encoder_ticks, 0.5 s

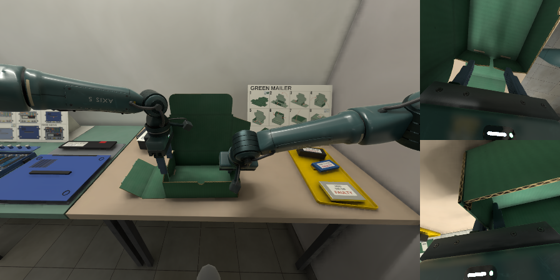R joints 109 29 -114 113 -112 67 -88, 495 -89 37, 50 0 -87, 2 100 1, 13. L joints 123 29 -125 94 -62 71 -38, 485 145 84, 2 0 -100, -100 0 -2, 67. Torso joints 258. Base. Camera 117 -2 407, 85 -1 -53, -1 -100 0
3286,2375,746,3333,773,2815,1045,13,3442,2376,626,3121,1337,2860,1618,67,258,0,0,2048

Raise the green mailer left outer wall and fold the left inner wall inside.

3278,2367,743,3327,765,2811,1051,3,3468,2424,635,3128,1325,2909,1420,68,256,0,0,2048
